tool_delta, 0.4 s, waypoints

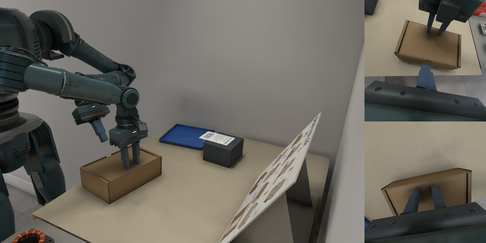R -144 475 844, 5 100 -4, -63 0 -78, 30. L -252 443 949, 47 79 -40, -64 -1 -77, 0. Base. Camera 1408, 1 37 93, 100 -3 0

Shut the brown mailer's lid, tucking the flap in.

R510521457509495500470 L519458511505509522540 B500500500
